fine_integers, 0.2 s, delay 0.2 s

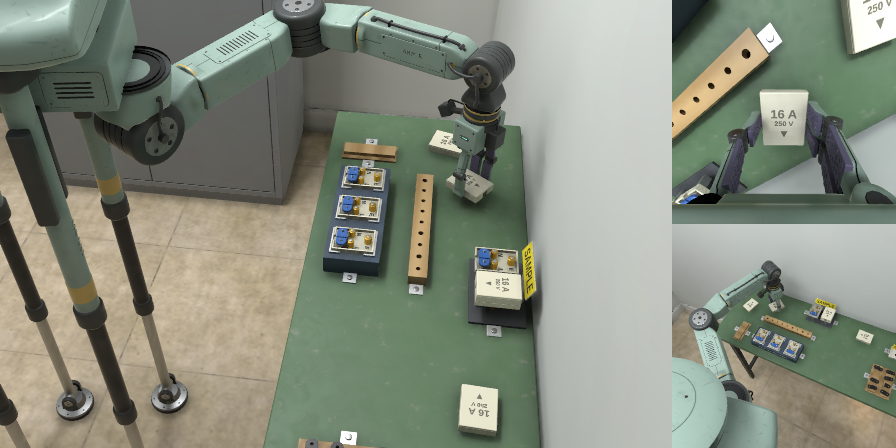R 805 54 45, 0 0 -100, 73 69 0, 53. Base. Camera 502 -1036 993, 3 72 -70, 100 -4 1
80493,5400,4471,-12450,-28831,-38,5309,0,0,0

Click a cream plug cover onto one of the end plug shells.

75321,1943,8703,-20050,-24188,13,4363,-19,3,0
